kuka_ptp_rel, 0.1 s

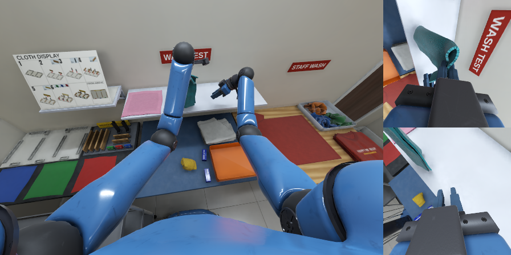R joints 12 52 64 38 -99 -60, 749 -220 1247, 32 55 -77, 86 -50 0, 19. L joints -27 58 84 -14 -101 103, 723 -45 1404, 67 -6 -74, 74 -7 67, 7. Torso joints 842. Base. Head -6 52. Camera 105 -8 1761, 61 -7 -79, -11 -99 0

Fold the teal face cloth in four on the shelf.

L: PTP_REL {A1 0.05, A2 -0.23, A3 -0.28, A4 0.06, A5 0.49, A6 0.10}
L: GRIP(0.4)
